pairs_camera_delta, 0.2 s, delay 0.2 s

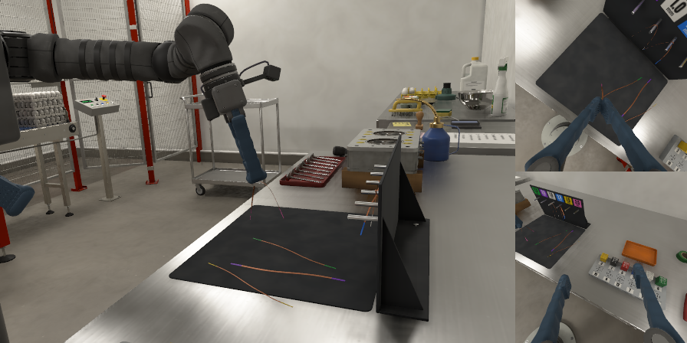R -239 33 355, 80 58 17, 16 7 -99, 124. L -4 5 716, 34 93 15, 14 10 -98, 0. Camera 299, -5 -97 -25

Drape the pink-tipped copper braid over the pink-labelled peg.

R: position x=+0 y=+0 z=+0 | L: position x=+19 y=-13 z=-65 rotation rx=-0.3 ry=+18.3 rz=-6.7
